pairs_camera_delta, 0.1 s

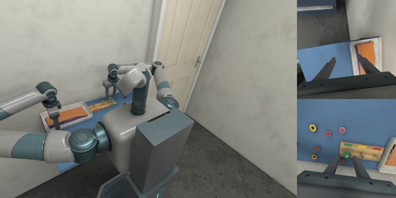R -318 -28 1257, -24 71 66, -77 27 -58, 52. L -558 142 902, -24 71 66, -59 -65 47, 90. Base. Camera 1620, 14 -81 -57

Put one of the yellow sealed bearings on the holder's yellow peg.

R: position x=+22 y=-4 z=+2 | base forward=+0 left=+0 turn_left=+0.0
